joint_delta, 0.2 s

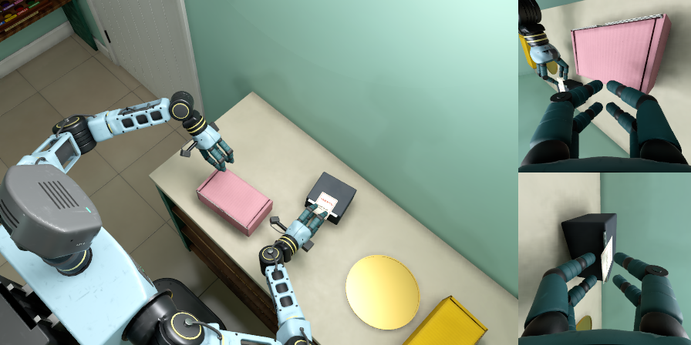R joints 43 51 -85 100 -37 -53 111, 591 -224 79, 97 0 -26, 26 0 97, 24, tips 18 -20 131, 19 20 131, -19 20 131, -19 -20 131. L joints 47 38 -49 92 87 -73 -51, 512 80 142, 4 -64 -77, -4 77 -64, 4, tips 18 10 131, 19 -10 131, -19 -10 131, -19 10 131. Torso joints 731. Base. Camera 111 -406 1270, 35 30 -89, 66 -75 1

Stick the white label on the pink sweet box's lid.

R503488504477503513501501t500500500i500500500m500500500r500500500 L500500500500500500500499t500500500i500500500m500500500r500500500 B500500500
